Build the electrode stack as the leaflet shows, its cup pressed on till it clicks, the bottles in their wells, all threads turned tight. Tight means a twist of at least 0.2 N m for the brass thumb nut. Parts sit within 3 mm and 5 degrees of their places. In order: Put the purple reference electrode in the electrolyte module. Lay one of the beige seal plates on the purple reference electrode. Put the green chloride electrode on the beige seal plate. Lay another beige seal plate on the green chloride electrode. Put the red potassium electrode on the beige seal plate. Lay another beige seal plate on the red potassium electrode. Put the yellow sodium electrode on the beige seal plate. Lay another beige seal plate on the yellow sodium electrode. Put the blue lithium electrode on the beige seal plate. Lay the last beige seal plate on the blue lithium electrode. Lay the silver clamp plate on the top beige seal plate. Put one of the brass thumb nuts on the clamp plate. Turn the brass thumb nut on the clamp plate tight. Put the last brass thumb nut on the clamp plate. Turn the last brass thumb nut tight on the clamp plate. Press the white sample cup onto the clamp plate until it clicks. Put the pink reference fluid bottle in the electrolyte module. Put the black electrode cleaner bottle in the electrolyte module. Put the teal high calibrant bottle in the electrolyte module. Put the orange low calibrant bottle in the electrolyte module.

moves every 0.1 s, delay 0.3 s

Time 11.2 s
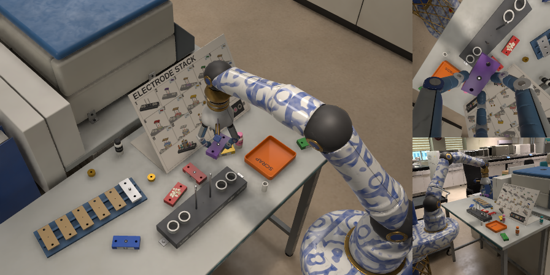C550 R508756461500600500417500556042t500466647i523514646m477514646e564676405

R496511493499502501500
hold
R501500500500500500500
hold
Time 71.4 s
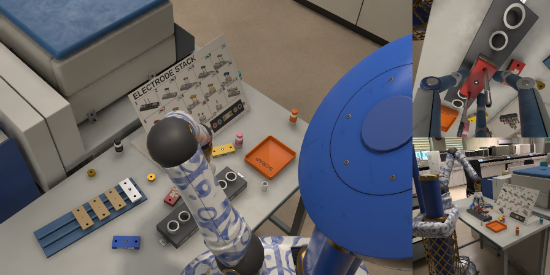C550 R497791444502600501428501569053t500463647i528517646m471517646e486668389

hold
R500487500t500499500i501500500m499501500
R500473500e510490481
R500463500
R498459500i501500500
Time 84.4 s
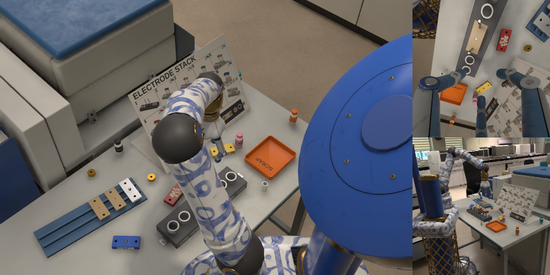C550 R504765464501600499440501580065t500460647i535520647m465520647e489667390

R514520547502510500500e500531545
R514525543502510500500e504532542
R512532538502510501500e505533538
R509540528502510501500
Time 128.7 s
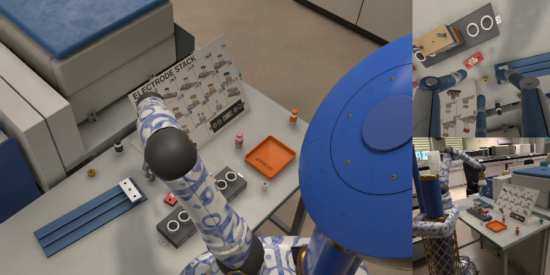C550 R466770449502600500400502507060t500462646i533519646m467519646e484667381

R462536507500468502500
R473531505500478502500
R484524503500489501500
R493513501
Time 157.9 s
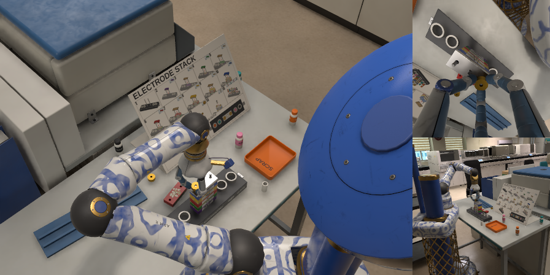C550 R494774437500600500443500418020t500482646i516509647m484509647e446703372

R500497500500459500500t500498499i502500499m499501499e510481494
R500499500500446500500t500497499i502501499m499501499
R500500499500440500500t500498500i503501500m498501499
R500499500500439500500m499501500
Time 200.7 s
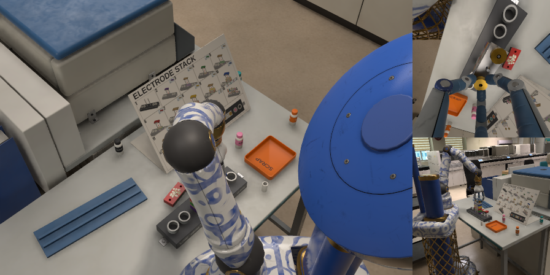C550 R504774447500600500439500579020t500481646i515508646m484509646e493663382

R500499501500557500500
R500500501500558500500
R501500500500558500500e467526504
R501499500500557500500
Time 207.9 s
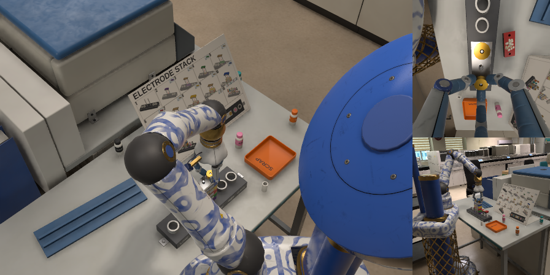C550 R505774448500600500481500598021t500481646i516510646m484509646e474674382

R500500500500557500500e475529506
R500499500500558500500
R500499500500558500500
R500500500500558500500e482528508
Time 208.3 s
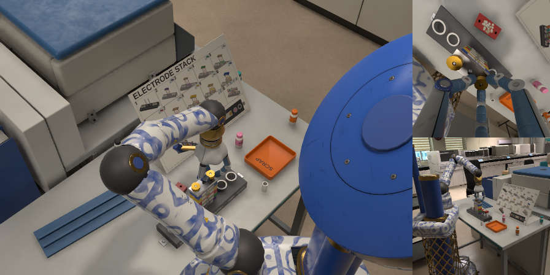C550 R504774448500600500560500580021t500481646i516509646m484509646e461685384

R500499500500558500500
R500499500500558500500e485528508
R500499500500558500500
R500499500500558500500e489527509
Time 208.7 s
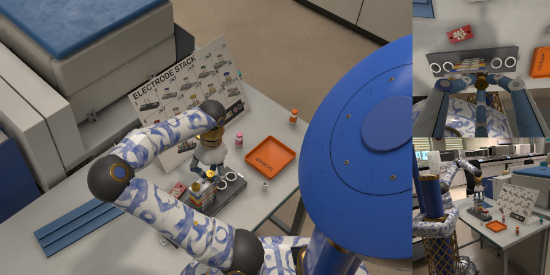C550 R504774447500600500600500508021t500481646i516509646m484509646e453696387

R500499500500558500500
R500499500500557500500e492525508
R500499500500557500500i490495495m508492495
R500499500500558500500e495524509
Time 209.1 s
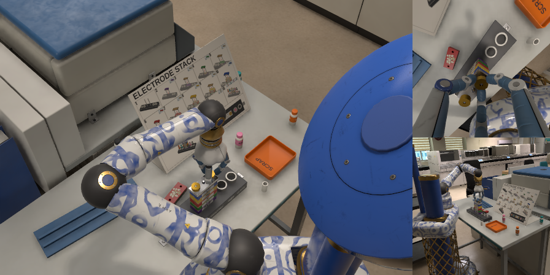C550 R504774447500600500573500431021t500481646i516509646m484510646e447708390

R500499500500558500500
R500499501500557500500e497522509
R500499500500551500500
R500499500500542500500
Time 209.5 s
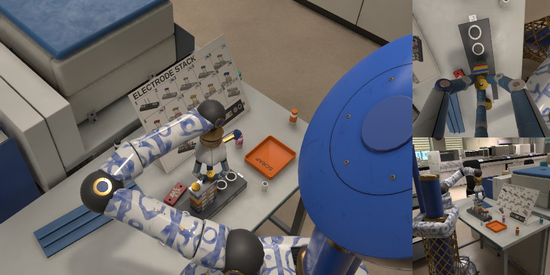C550 R504774447500600500498500400021t500481646i516509646m484509646e444718393

R500499500500525501500e500510506
R500499500500510500500
hold
hold
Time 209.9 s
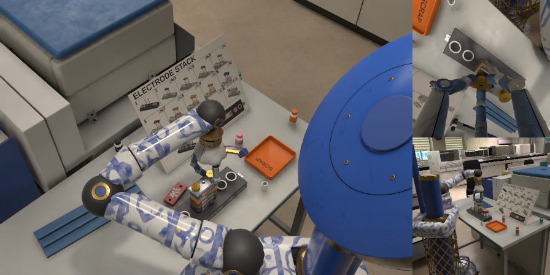C550 R504774447500600500432500427021t500481646i516510646m484509646e443726396

hold
hold
hold
R500498500
hold
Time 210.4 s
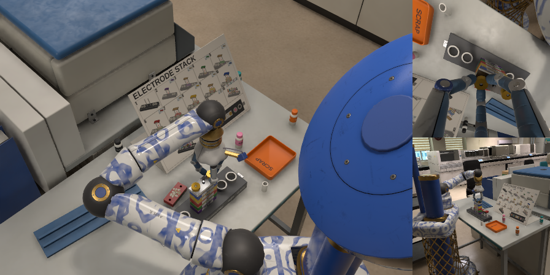C550 R504774447500600500426500433021t500481646i516510646m484509646e443728397

hold
R500498500500499500500t500506497i492496497m506495497
R500498500500497500500t500502499i497499499m502498499
R500496500500488500500t500499500i501500500m499500500
R500494500500475500500t500499500i501500500m499501500
R500495500500459501500t500498500i502501500m499501500e503480495
R500498500500446500500m499501500e504478493
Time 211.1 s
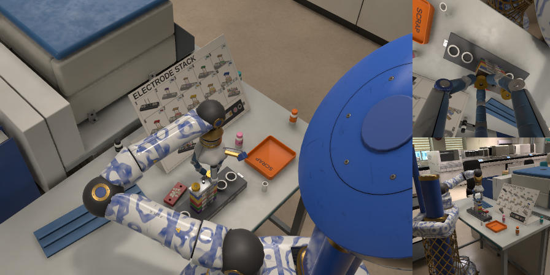C550 R504774447500600500427500432022t500481646i517510646m484509646e443727397

R500500500500440500500t500498500
R500500500500439500500m499501500e505475491
R500500500500439500500i501500500m499501500
R500500500500439500500m499501500e507476491
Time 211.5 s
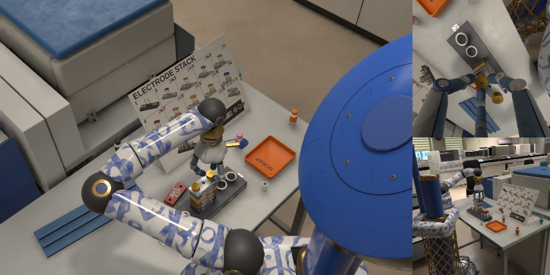C550 R504772447500600500473500404026t500479647i518511647m482510646e444720395

R500499499500439500500
R500499500501439500500e510474490
R500500500501439500500
R501500500500439500500
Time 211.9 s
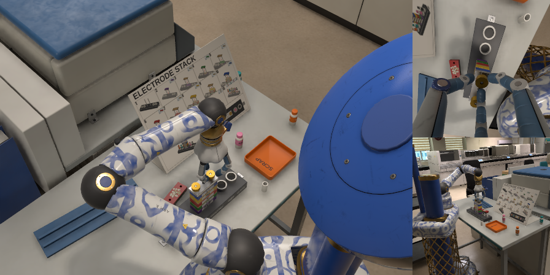C550 R504773448500600499558500418028t500477647i519511647m481511646e447709391

R500500500500439500500e516472491
R500499500500438500500
R500499499500438500500e520472491
R500499500500439500500
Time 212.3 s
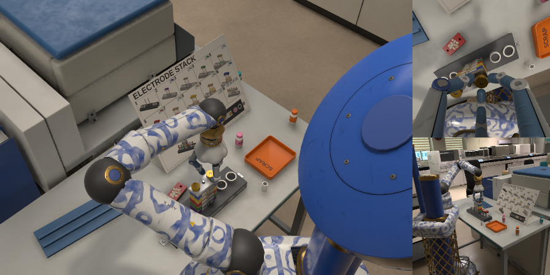C550 R504773447500600500600500493029t500477647i520511647m481511646e452697387

R500500500500439500500
R500500500500439500500e528472494
R500500500500439500500
R500500500500439500500e532475496
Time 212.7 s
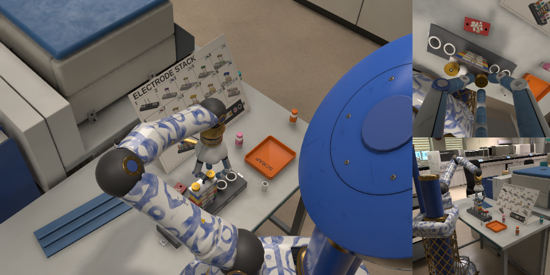C550 R505773447500600500568500573029t500477647i520511647m481511646e461685384

R500499500500439500500
R500499500500439500500e536478498
R500500500500439500500
R499500500500439500500e536484500
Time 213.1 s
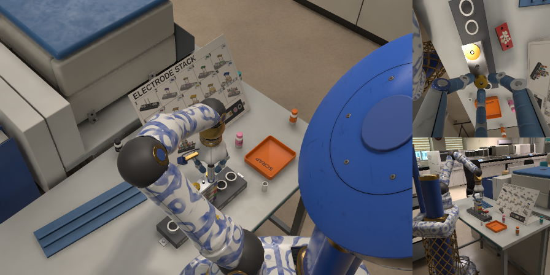C550 R504773447500600500486500599029t500477647i520511647m481511646e474673382

R499500500500439500500
R500499500500439500500
R500499500500439500500e527492502
R500500500500442500500
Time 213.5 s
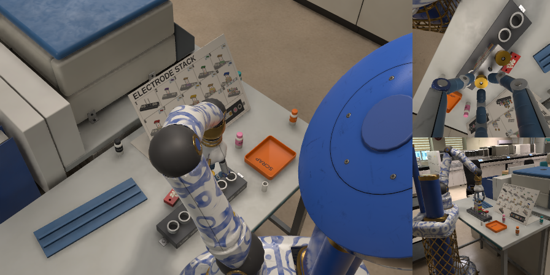C550 R504773447500600500414500552029t500477647i520511647m481511646e490665381

R499503500500452500500
R500504500500464500500t500503500i497499500m502499500
R500503500500480500500t500505500i496498500m504498500
Rt500505500i496498500
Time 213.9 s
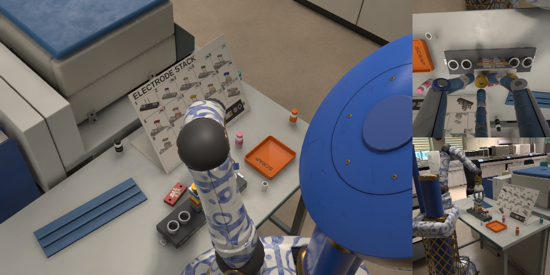C550 R504773447500600500405500467029t500477647i520511647m481511646e502661382

Rt500499500i496497500m504498500
Rt500502499i497498499m502499499
Rt500506497i493496496m506497497
Rt500510496i490494494m509495495
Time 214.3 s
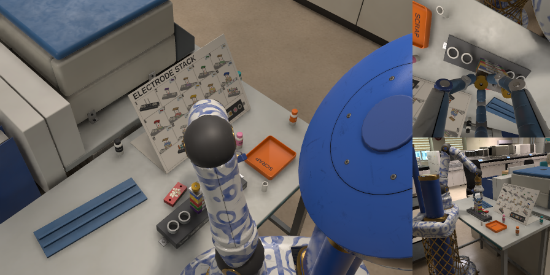C550 R505774448500600500422500438023t500480647i517510647m483510647e504661383

Rt500510496i489494494m510494495
hold
Ri490493495
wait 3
R500500500500517500500
R500500500500535500500e488503499
R500500500500548500500
R500500500500554500500
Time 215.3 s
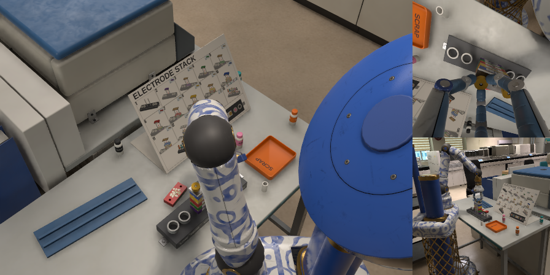C550 R504774448500600500421500438021t500481646i516510646m484509646e504661383

R500500499500557500500e475507498
R500500499500557500500
R500500499500557500500e467513498
R500500499500558500500i489495495m508492496
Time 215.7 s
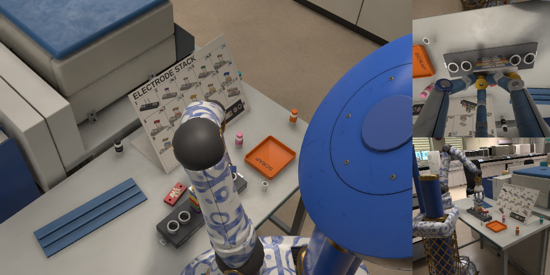C550 R504774448500600500400500496020t500482646i516508646m485510646e498662383

R500500500500558500500
R500500500500558500500e464520502
R500500500500558500500
R500500500500558500500e466525503
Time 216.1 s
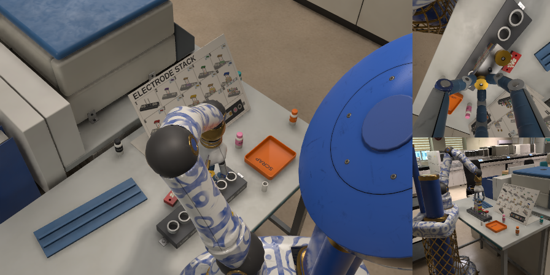C550 R504774448500600500430500571020t500482646i516509646m484510646e485667382

R500500500500557500500
R500500500500557500500e471527505
R500500500500558500500m509493495
R500500500500558500500e475529506
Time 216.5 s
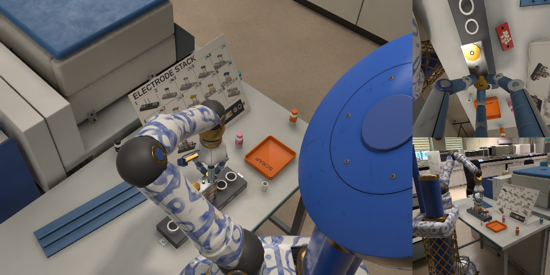C550 R504774448500600500507500600020t500482646i516509646m484509646e470676383

R500499500500558500500
R500499500500557500500e479528507
R500500500500557500500
R500500500500558500500e484528508
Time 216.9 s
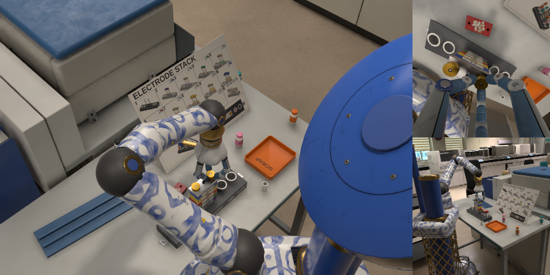C550 R504774448500600500579500562020t500482646i516509646m484509646e459688385

R500499500500558500500
R500499500500557500500e488526508
R500500500500551500500
R500500500500543500500
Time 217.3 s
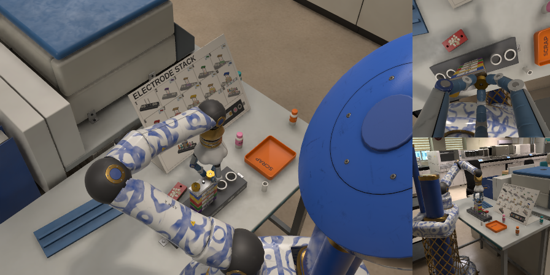C550 R504774447500600500599500483021t500482646i516509646m484509646e451699388

R500499500500526500500e496512504
hold
Rt500508497m509492495
hold
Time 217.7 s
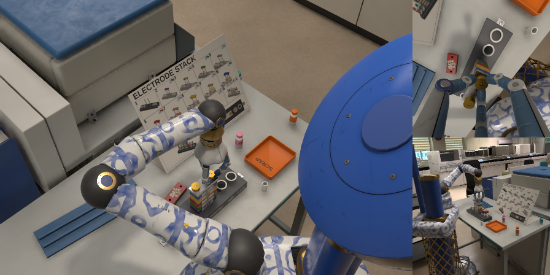C550 R504774447500600500562500421021t500482646i516509647m484509646e447709391

Rt500506498i492496496m507494496
Rt500502499i497499499m502498499
R500499500500497500500t500499500i501500500m499500500
R500497500500486500500i501501500m499501500
R500495500500473500500t500498500i501501500m499501500
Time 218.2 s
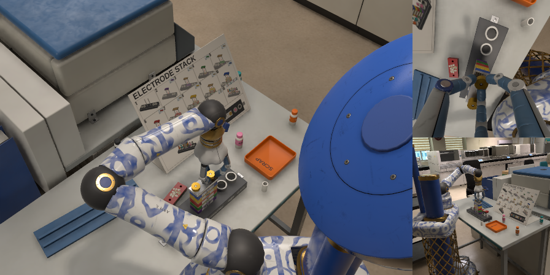C550 R504774447500600500555500417021t500481647i516509647m484509646e446710391

R500495500500458500500i502501500m498501500e508480493
R500498500500446500500t500498500e510476492
R500499500500440500500
R500500500500439500500e516471491
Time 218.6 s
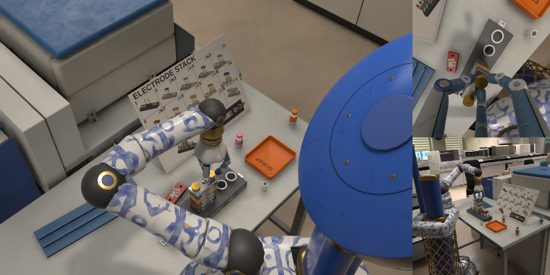C550 R504773447500600500575500434025t500479647i518511647m482511647e448707390

R500500499500438500500t500499500
R500500500500438500500e520472492
R500499500500439500500
R500499500500439500500e524472493
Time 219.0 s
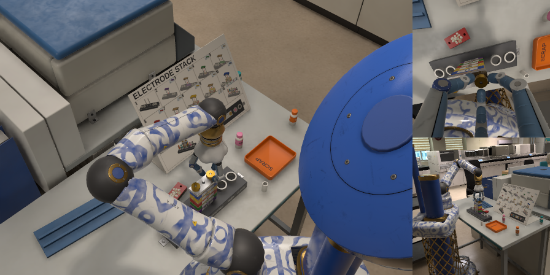C550 R504773447500600500599500514028t500478647i519511647m481511647e453696387

R500500500500438500500
R500500500500439500500e530472495
R500499500500439500500
R500499500500439500500e534475497
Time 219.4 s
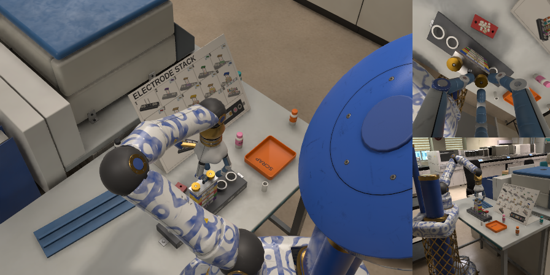C550 R504772447500600500551500586029t500477647i519511647m481511647e462683383

R500500500500439500500
R500500500500439500500e536480499
R500500500500439500500
R500499500500439500500
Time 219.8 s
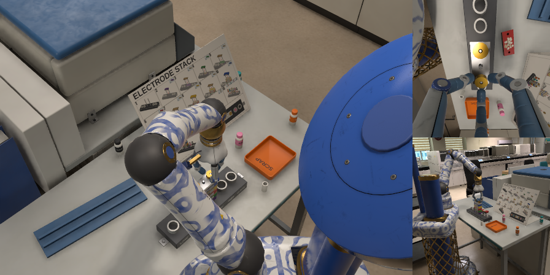C550 R504773447500600500465500594029t500477647i519511647m481511647e476672381

R500499500500439500500e533488502
R500500500500439500500
R499500500500438500500
R500499500500439500500
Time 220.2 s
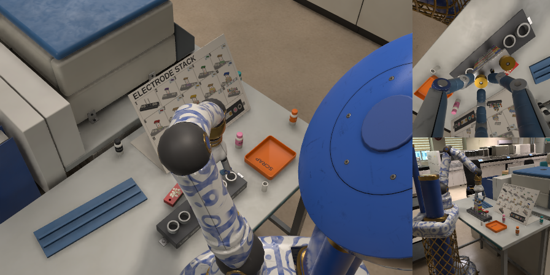C550 R505772447500600500405500532029t500477647i519511647m481511647e492664382

R500499500500439500500
R499501500500441500500
R500503500500450500500
R500505500500463500500t500503500i497498500m503498500
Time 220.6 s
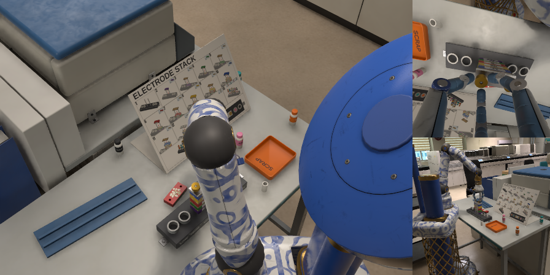C550 R505772447500600500416500446029t500477647i519511647m481511647e504660383

R500504500500479500500t500506500i495497500m505497500
Ri495497500
Rt500501500i499499500
Rt500504498i494496497m505497497
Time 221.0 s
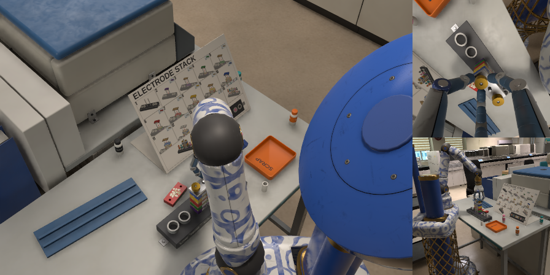C550 R504774448500600500466500406026t500479647i518510647m482510647e507660384

Rt500507496i490494494m509495495
Ri491494495
Rm508496496
Ri492495496
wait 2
R500499500500511500500e495501498
R500499500500524500500
R500500500500539500500
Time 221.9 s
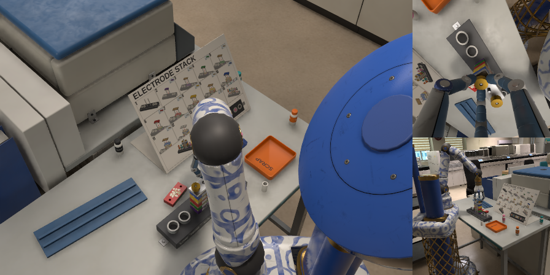C550 R504774447500600500468500405021t500481646i516510647m484509646e507660384

R500500500500550500500
R500499500500556500500t500508497i489495495m508493496e486503498
R500499500500557500500i488495495m509492495
R500500500500557499500t500509496i487495494
